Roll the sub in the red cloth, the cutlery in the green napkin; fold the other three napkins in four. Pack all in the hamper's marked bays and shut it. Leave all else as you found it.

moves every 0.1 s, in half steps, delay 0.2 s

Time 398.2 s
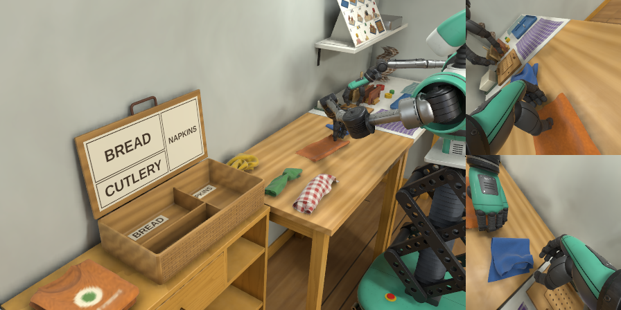C528 R643699764500600500402500519030t515524624i521569626m504569625r488570622l473572609e748642740 L616723717496600496430494428037t515479624i521428625m504427625r487426622l472425609e609663622

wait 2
Li500498501
Lt500497500i500500501m500502501r500503500l500503500
Lt500495500i500503500m500504500r500505500l500505500
L498508496i500504500m500505500r500506500l500505500
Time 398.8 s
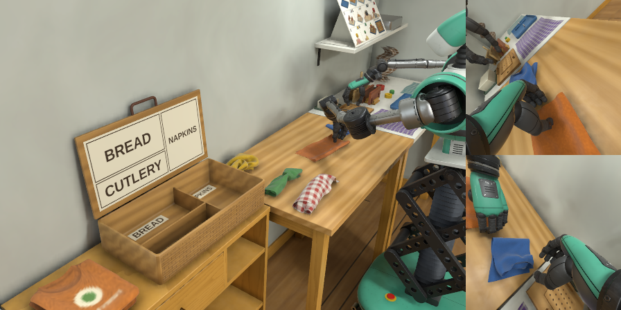C528 R643699764500600500402500519030t515524624i521569626m504569625r488570622l473572609e748642740 L616724717497600497430495428035t515479624i521429625m504428625r487427622l472426609e610663622

L496508494t500496500i500504500m500505500r500506500l500505500
Lt500496500m500505500r500506500l500505500
L493508492t500496500i500505500m500505500r500506500l500505500
Lt500496500i500506500m500505500r500506500l500505500
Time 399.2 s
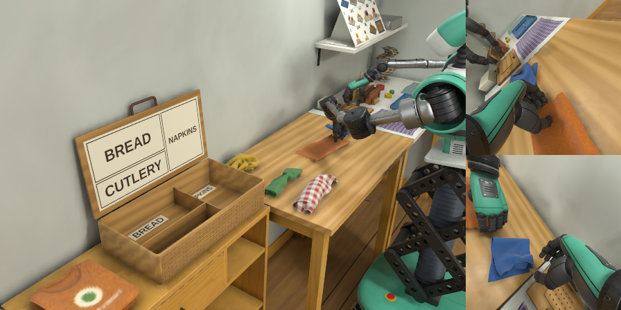C528 R644699764500600500402500519030t515524624i521569626m504569625r488570622l473572609e748642740 L616724717497600497430495428027t515474624i521430625m504433625r487434622l472432609e609663622

L493508492t500496500i500506500m500505500r500506500l500505500
Lt500496500i500507499m500505500r500506500l500505500
L493510492t500496500i500507499m500505500r500506500l500506500
L493508492t500496500i500507500m500505500r500506500l501506500
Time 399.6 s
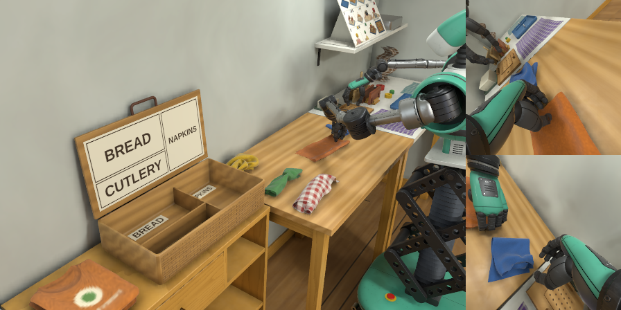C528 R643699764500600500402500519030t515524624i521569626m504569625r488570622l473572609e748642740 L616724717497600497430495428015t515468624i521434626m504441625r487443622l472439609e609663621

L493508492t500496500i500505500m500505500r500506500l501506500
L493508492t500496500i500506500m500505500r500506499l500506500
Lt500495500i500508499m500505500l500505500
L493508492t500495500m500506500l500504500
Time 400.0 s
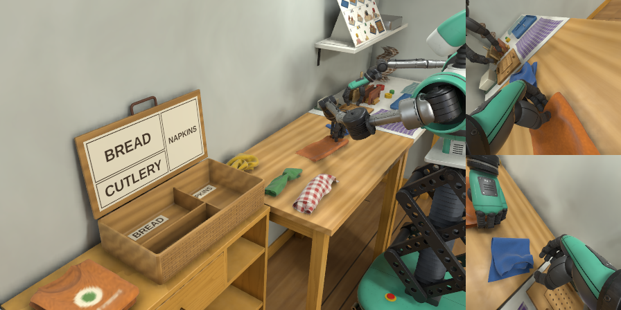C528 R643699764500600500402500519030t515524624i521569626m504569625r488570622l473572609e748642740 L615724716497600497430495428007t515464624i521439626m504446626r487449622l473446609e609663621

L493508492t500495500i500507500m500505500r500501500
Lt499493500i500506500m500501500
L496508494t499492499i500508498
Lt500492498m500503499
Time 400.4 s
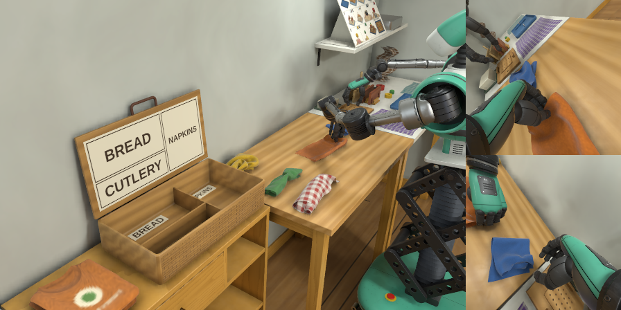C528 R643699764500600500402500519030t515524624i521569626m504569625r488570622l473572609e748642740 L615724716496600497430495428000t516462626i521445627m504451626r487453621l472451610e608663620

Lt501483493i498512496m501507497
Lt502473488i498516494m501510496
Lt503470486i498518492m501510495
hold
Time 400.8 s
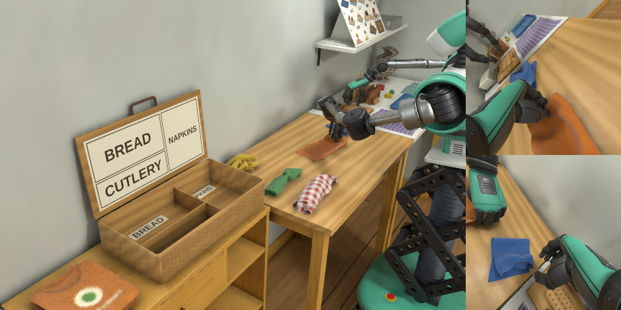C528 R643699764500600500402500519030t515524624i521569626m504569625r488570622l473572609e748642740 L614724715496600496430495428000t515462626i522448626m504452626r487453621l472451609e608663620

L498506496
L498494496
L496480496m500507496
L496466496
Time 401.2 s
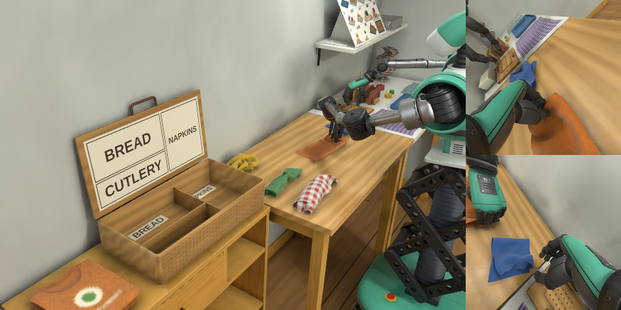C528 R643699764500600500402500519030t515524624i521569626m504569625r488570622l473572609e748642740 L614724715496600496430495428000t515461625i518447626m505453625r487453621l472451609e608663620

L496462496
L498462496
L498464496
L498478498
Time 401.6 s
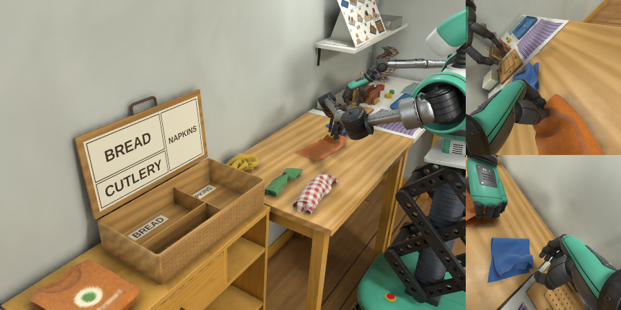C528 R643699764500600500402500519030t515524624i521569626m504569625r488570622l473572609e748642740 L613718714496600496430494428000t515461625i518447626m505454625r487453621l472451609e606661618

hold
hold
hold
hold
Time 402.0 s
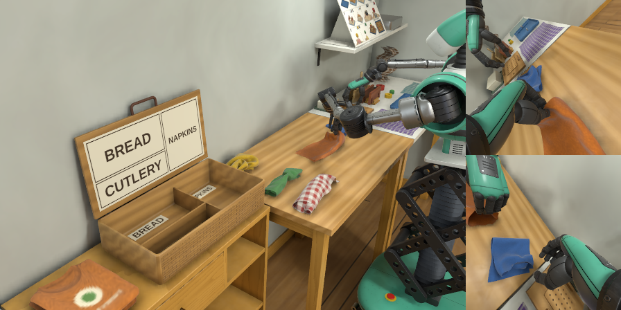C528 R643699764500600500402500519030t515524624i521569626m504569625r488570622l473572609e748642740 L613714714496600496430494428000t515461625i518447626m505454625r487453621l472451609e605660618

hold
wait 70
L500510496
L499522492502500498500
L499530492e499510490
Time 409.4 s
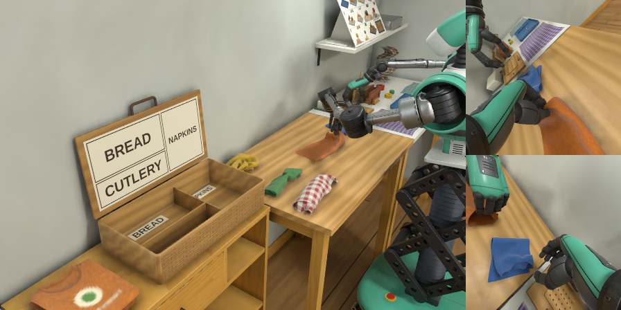C528 R643699764500600500402500519030t515524624i521569626m504569625r488570622l473572609e748642740 L613715714496600496430494428000t515461625i518447626m505454625r487453621l472451609e605661618

L499528492
L500528494502500500500
L501526492502500498500
L502516494
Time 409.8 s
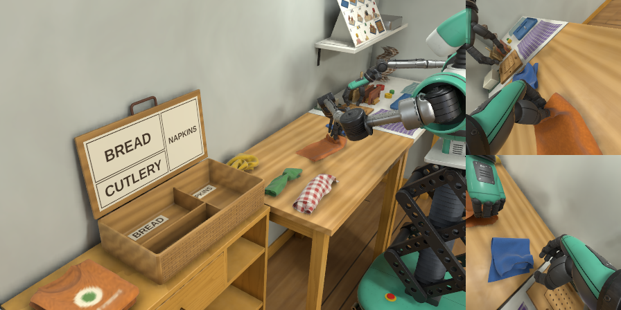C528 R643699764500600500402500519030t515524624i521569626m504569625r488570622l473572609e748642740 L613721712497600497430496428000t515461625i518447626m505454625r487453621l472451609e605663616

L500506498
hold
hold
Lt503471487i501518493
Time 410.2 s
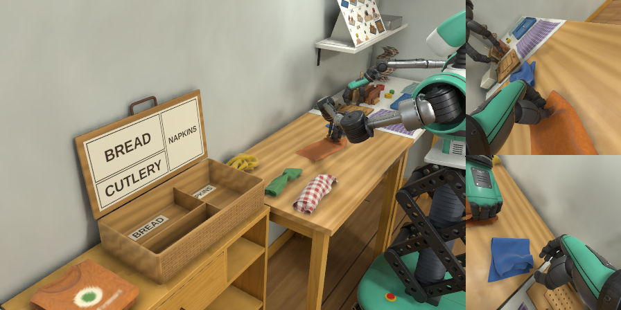C528 R643699764500600500402500519030t515524624i521569626m504569625r488570622l473572609e748642740 L613723712498600497430497428000t515461625i518447626m505454625r487453621l472451609e606664616

Lt502482493i502509497m500498499r499493501l498494501
Lt499504498i500490500m499485501r499483502l498483501
Lt500521501i497479499m499469504r500474501l499476500
Lt500527501i499480499m500477502r501483499l502478499
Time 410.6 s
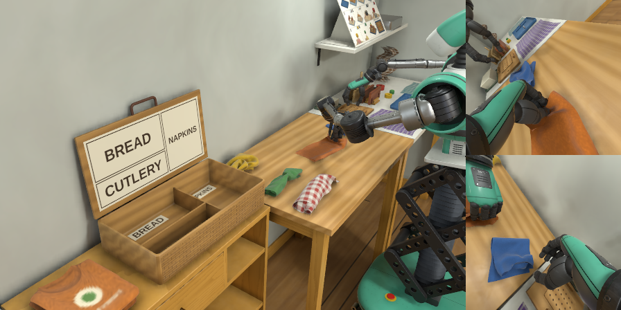C528 R643699764500600500402500519030t515524624i521569626m504569625r488570622l473572609e748642740 L613723712498600497430497428000t515456623i522445627m504451624r486445622l470444610e606664616

Lt500521500i500485499m500486499
Lt500509499i500494499m500494498r501494499
Lt500503500i500498500r500495500
hold
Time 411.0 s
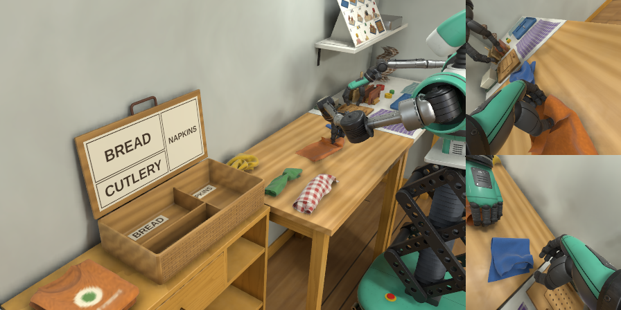C528 R643699764500600500402500519030t515524624i521569626m504569625r488570622l473572609e748642740 L613723712498600497430497428043t515483624i521424625m504425625r488427622l472422610e606664616

hold
hold
L500498500t500499500
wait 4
L500498500
hold
hold
L500498498
hold
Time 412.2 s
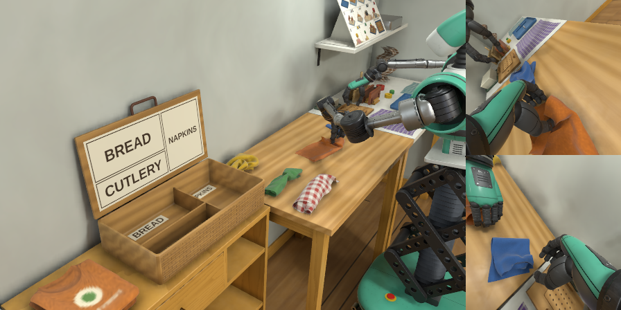C528 R643699764500600500402500519030t515524624i521569626m504569625r488570622l473572609e748642740 L613723712498600497430497428044t515482624i521423626m504423625r487423622l472422609e606664616

hold
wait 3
L504502502
L506504502
L512504505
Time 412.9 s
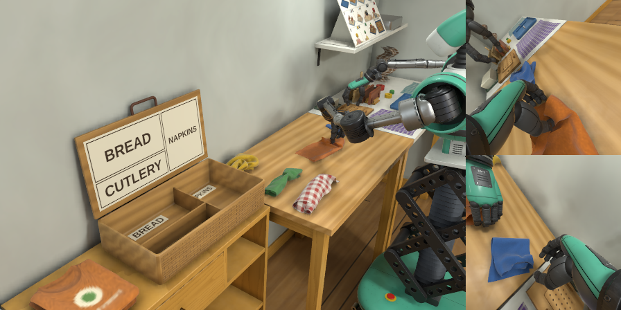C528 R643699764500600500402500519030t515524624i521569626m504569625r488570622l473572609e748642740 L613723712498600497430497428044t515482624i521423626m504423625r487423622l472422609e606664616

L515500511
L517500513
L513498511
L506492506
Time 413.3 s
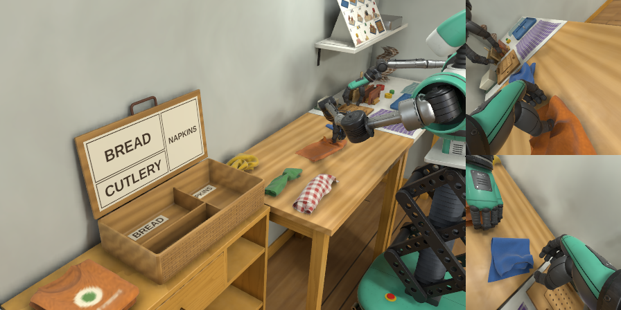C528 R643699764500600500402500519030t515524624i521569626m504569625r488570622l473572609e748642740 L616723714498600497430497428044t515482624i521423626m504423625r487423622l472422609e607664617

L500482500
L496478494
L491478493
L489486493
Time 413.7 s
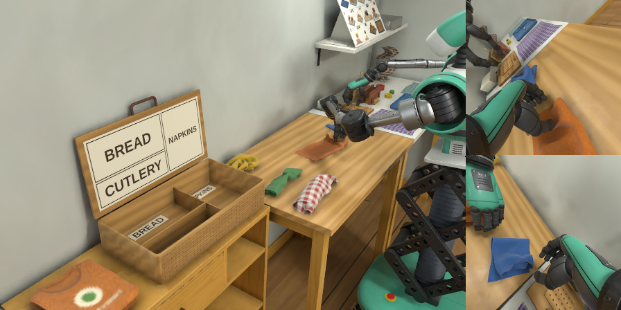C528 R643699764500600500402500519030t515524624i521569626m504569625r488570622l473572609e748642740 L616720714498600497430497428044t515482624i521423626m504423625r487423622l472422609e606664617

L487496491
L485506487
L485510485
L489508489
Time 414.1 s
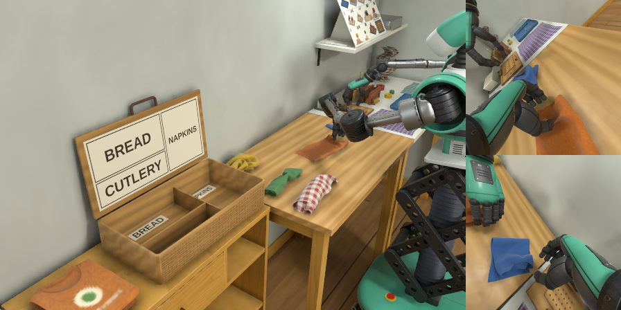C528 R643699764500600500402500519030t515524624i521569626m504569625r488570622l473572609e748642740 L614719712498600498430497428044t515482624i521423626m504423625r487423622l472422609e605663615

hold
hold
hold
L500508500
L498518502
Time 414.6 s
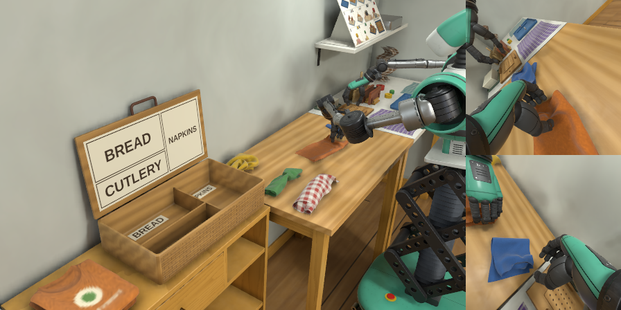C528 R643699764500600500402500519030t515524624i521569626m504569625r488570622l473572609e748642740 L612720711498600497430497428044t515482624i521423626m504423625r487423622l472422609e605664614

L496524502
L496520504
L498512502
L498508500
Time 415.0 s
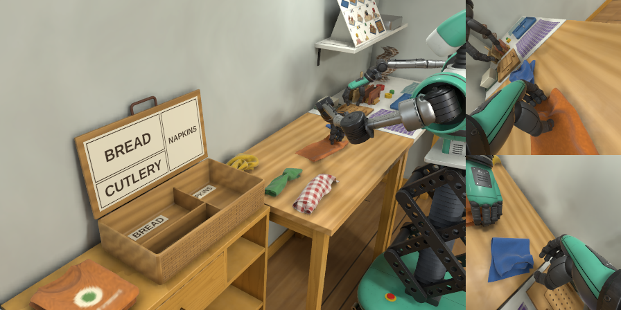C528 R643699764500600500402500519030t515524624i521569626m504569625r488570622l473572609e748642740 L612724711498600498430497428043t515482624i521424625m504424625r487423622l472422609e606665616

L498508498m500500501
hold
Lt500497500i500503500m500502501r500503500l500502500
Lt500495500i500505500m500504500r500505500l500504500
L496508496m500505500r500505500
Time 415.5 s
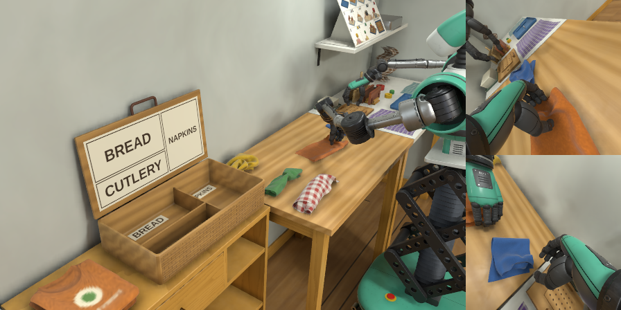C528 R643699764500600500402500519030t515524624i521569626m504569625r488570622l473572609e748642740 L612724712498600498430498429041t515481624i521425625m504425625r487425622l472423609e606665616

L494508494t500496500i500505500m500504500r500505500l500504500
L493508492t500496500i500505500m500504500r500505500l500504500
L493508492t500496500i500506500m500504500r500505500l500505500
Lt500496500i500506500m500504500r500505500l500505500
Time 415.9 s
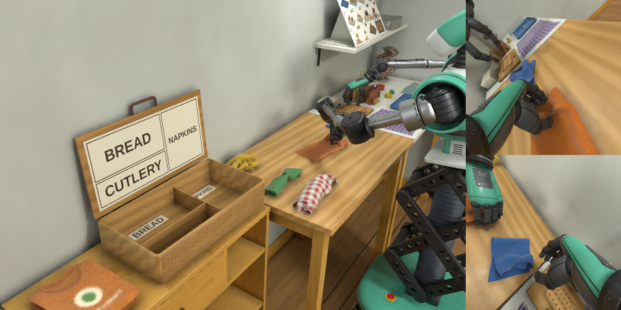C528 R643699764500600500402500519030t515524624i521569626m504569625r488570622l473572609e748642740 L612724711499600498430498428031t515476624i521428626m504431625r487432622l472428609e606665615

L493508492t500496500i500506500m500504500r500505500l500505500
Lt500496500i500507499m500504500r500505500l500506500
L493508492t500496500i500507499m500504500r500505500l500506500
Lt500496500i500506500m500504500r500505500l500506500
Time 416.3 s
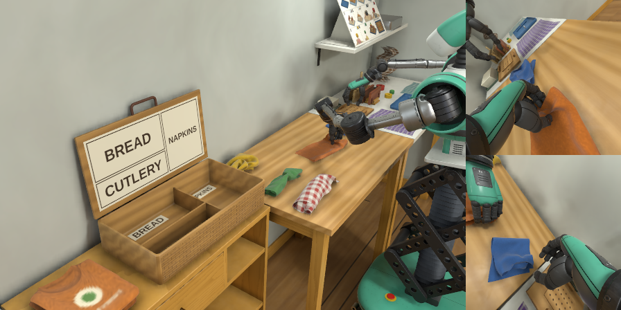C528 R643699764500600500402500519030t515524624i521569626m504569625r488570622l473572609e748642740 L611724711498600498430498428021t515471624i521434625m504436625r487438622l472436610e606665615

L496508494t500496500i499504500m500504500r500505500l500506500
L496508494t499496500i499505500m500504500r500505500l501506500
L493508492t499495500i500506500m500504500r500506500l501506500
L493508492t500495500i500506500m500504500r500506500l500506500
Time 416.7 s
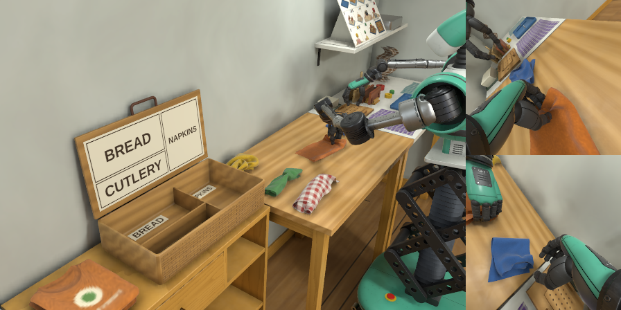C528 R643699764500600500402500519030t515524624i521569626m504569625r488570622l473572609e748642740 L610724710498600498430497428012t515467625i521438626m504440625r487444622l472442610e606665614

Lt500495500i500506500m500504501r500506500l500506500
L495508492t500495499i500507499m500505500r500505500l500505499
L493510492t500494500i500507499m500505500
Lt500495500i500507499m500505500
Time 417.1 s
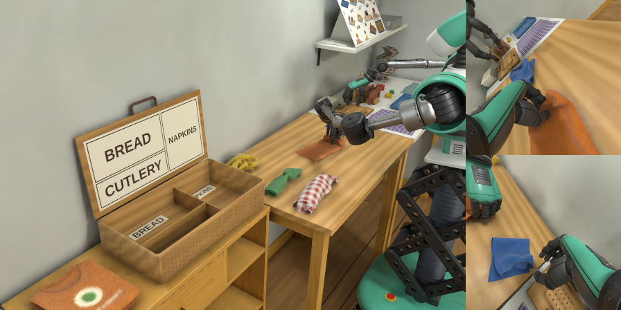C528 R643699764500600500402500519030t515524624i521569626m504569625r488570622l473572609e748642740 L610724709498600498430497428000t515461624i521445626m504447625r487452622l472451609e605665614

L496508494t500494500i500503500m500505500
Lt500496499i500503499m500502499
Lt502485495i499509497m500504498
Lt503474489i498515494m501507496
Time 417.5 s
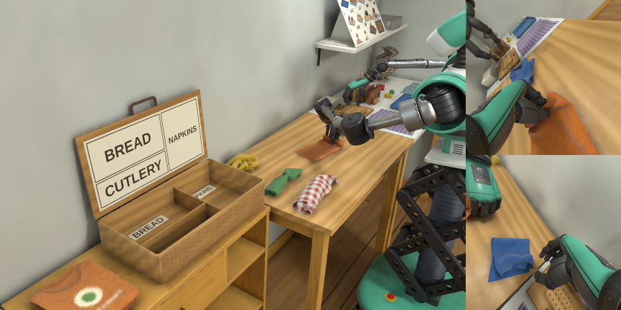C528 R643699764500600500402500519030t515524624i521569626m504569625r488570622l473572609e748642740 L609724709498600498430497428000t515460626i522446627m504448626r487453622l472451609e605665613

Lt504467485i498519492m501510495
hold
L498506498e498496498
L496494496e492490495
L496480496
L496466496
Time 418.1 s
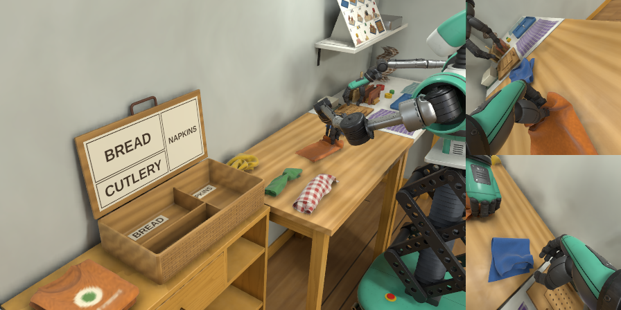C528 R643699764500600500402500519030t515524624i521569626m504569625r488570622l473572609e748642740 L609724709498600498430497428000t514459625i520446627m504449626r487453622l472451609e604664613

L498460496
L498462494
L496468496
L498480498
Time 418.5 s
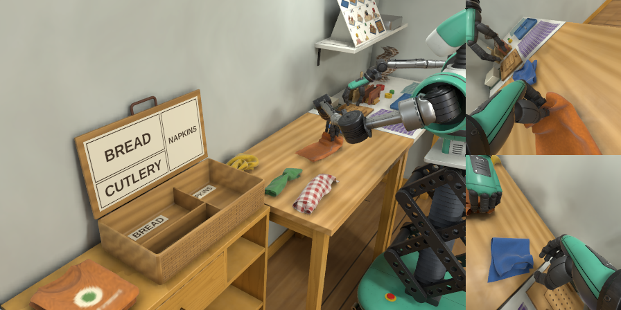C528 R643699764500600500402500519030t515524624i521569626m504569625r488570622l473572609e748642740 L608717708498600498430497428000t514459625i520446627m504449626r487453622l472451609e602662611

L500492500
hold
hold
hold
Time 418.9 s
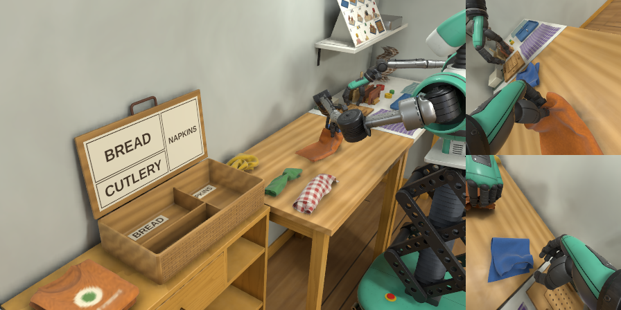C528 R643699764500600500402500519030t515524624i521569626m504569625r488570622l473572609e748642740 L608714708498600497430497428000t514459625i520446627m504449626r487453622l472451609e601661611

L489474485502496500500
L476448470502494500500
L467436462502492500500
L467440464500492498500
L463442467500492498500
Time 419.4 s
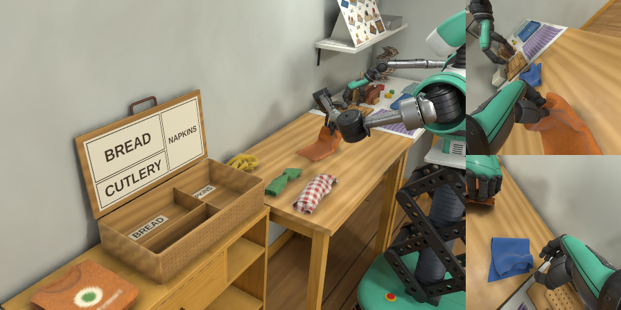C528 R643699764500600500402500519030t515524624i521569626m504569625r488570622l473572609e748642740 L605707704498600499432497426000t514459625i520446627m504449626r487453622l472451609e598659605

L462444469500494498500
L462446471502494498500e484474471
L462446471502492498500
L460448471500492498500
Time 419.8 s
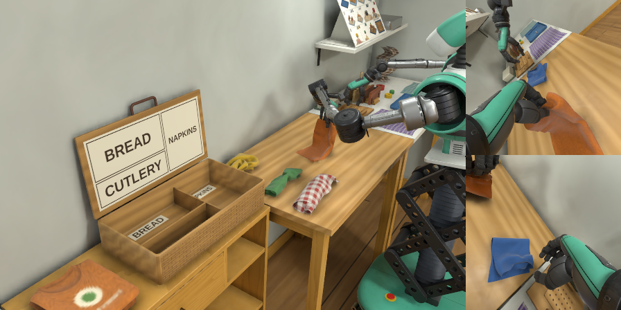C528 R643699764500600500402500519030t515524624i521569626m504569625r488570622l473572609e748642740 L597695697499600499436499423000t514459625i520446627m504449626r487453622l472451609e594654598

R500500498 L458452471500490500500
R494498494500498500500 L454452471502482500500
R483494487500494500500 L450450472502470498500
R470488474500494500500 L444450474502464498500
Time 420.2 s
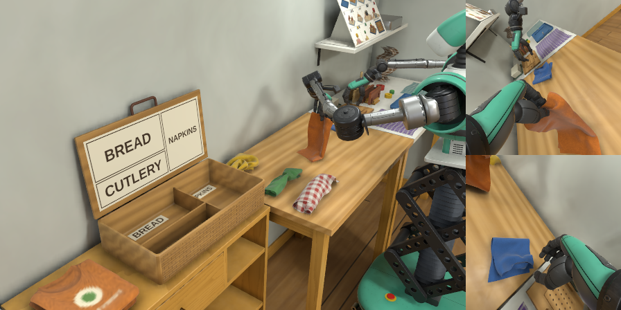C528 R643699764500600500402500519030t515524624i521569626m504569625r488570622l473572609e747642740 L588685691500600500442500418000t514459625i520446627m504449626r487453622l472451609e591650592

R461486465500494500500e469502508 L438450476502464500500
R455484457500494500500e463502509 L434454481502464500500
R451484458502494500500e458508507 L433460485502464500500
R453484457500494500500e458516503 L437468493502464500500
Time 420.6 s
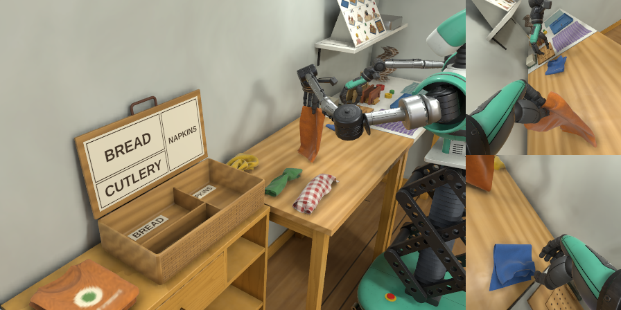C528 R635697758500600500401500515030t515524624i521569626m504569625r488570622l473572609e741643742 L575673685500600502467502406000t513458625i520446626m504449626r487453622l472451609e590646586

R457486459500494500500e460512503 L446480496502464500500
R463488463500494500500 L452490502502464500500
R465490466 L454498505504464502500
R468490470500496500500 L457500509504462502500
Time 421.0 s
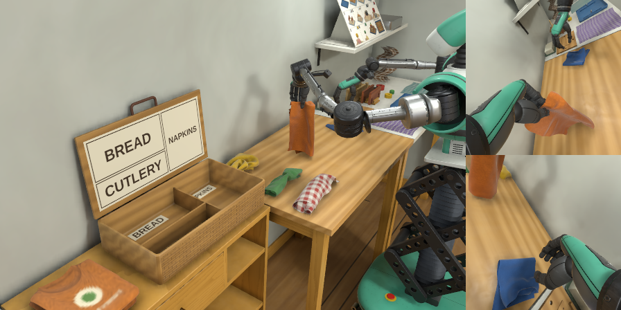C528 R626694749500600500401500510030t515524624i521569626m504569625r488570622l473572609e733646743 L563669685500600504493504400000t514458625i520446627m504449626r487453622l472451609e589643584

R470490472 L457500509504462504500e498490496
R472490472500496500500 L459500511504462504500
R472492470 L459498511504462502500
R472490472500496502500 L459500513504462502500
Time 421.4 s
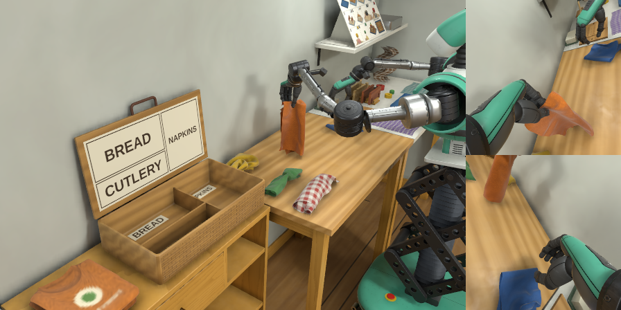C528 R620693744500600500400500508030t515524624i521569626m504569625r488570622l473572609e727647743 L554669687498600506517506402000t514458625i520446627m504449626r487453622l472451609e589642584

R472492472 L459500513504462504500
R474492472500496500500 L461500515504462504500
R474494474 L461500517504462502500
R476492476500496500500 L461502519504462502500
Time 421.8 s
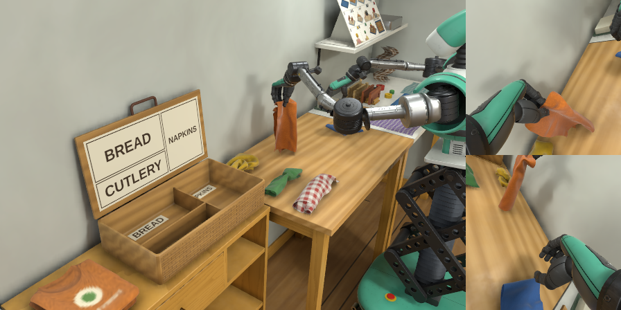C528 R614691738500600500400500506030t515524624i521569626m504569625r488570622l473572609e721648742 L545669689495600508543509410000t514458625i520446627m504449626r487453622l472451609e589641587

R476494476 L461504521504464504500
R478494476500496500500 L464504523504464504500
R480494477 L468502522504464504500
R487496487 L479500516502476502500
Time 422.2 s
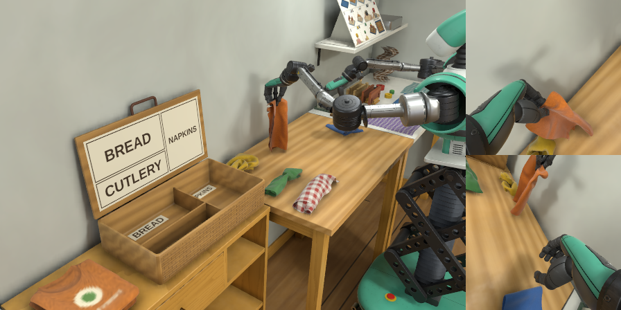C528 R609690733500600500400500503030t515524624i521569626m504569625r488570622l473572609e715649741 L537670693492599509565512425000t514458625i520446627m504449626r487453622l472451609e590640594

hold
hold
hold
hold
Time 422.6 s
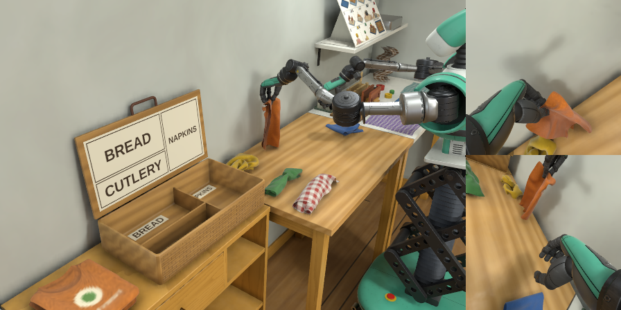C528 R606689731500600500400500502030t515524624i521569626m504569625r488570622l473572609e713649741 L533670696490599509575514435000t514458625i520446627m504449626r487453622l472451609e590640598

hold
hold
hold
hold
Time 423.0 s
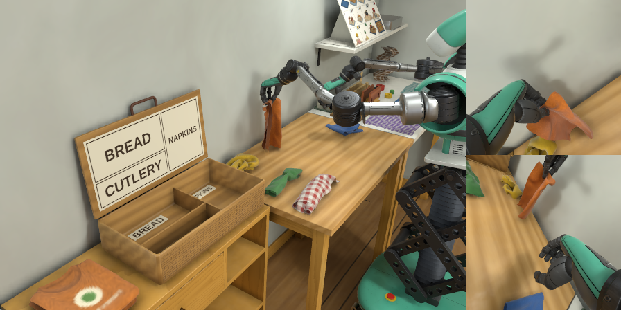C528 R606689731500600500400500502030t515524624i521569626m504569625r488570622l473572609e713649741 L533670696490599509575514435000t514458625i520446627m504449626r487453622l472451609e590640598

hold
hold
hold
hold
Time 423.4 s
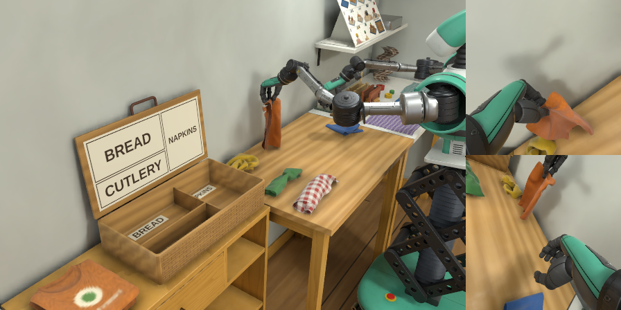C528 R606689731500600500400500502030t515524624i521569626m504569625r488570622l473572609e713649741 L533670696490599509574514435000t514458625i520446627m504449626r487453622l472451609e590640598

hold
hold
hold
hold
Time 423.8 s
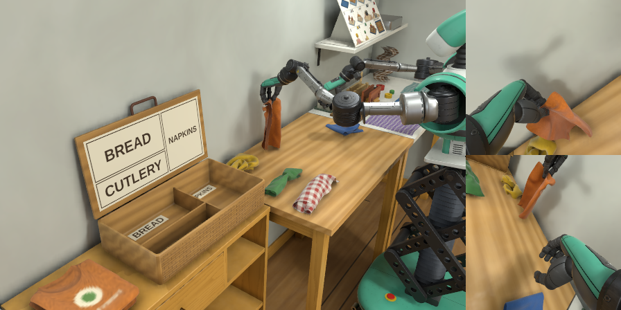C528 R606689731500600500400500502030t515524624i521569626m504569625r488570622l473572609e713649741 L533670696490599509574514435000t514458625i520446627m504449626r487453622l472451609e590640598

hold
hold
hold
hold
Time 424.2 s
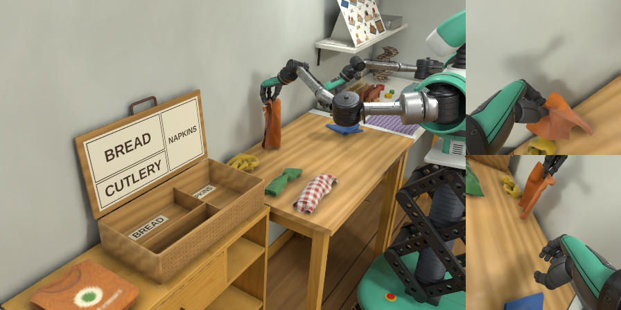C528 R606689731500600500400500502030t515524624i521569626m504569625r488570622l473572609e713649741 L533670696490599509574514435000t514458625i520446627m504449626r487453622l472451609e590640598

hold
hold
hold
hold
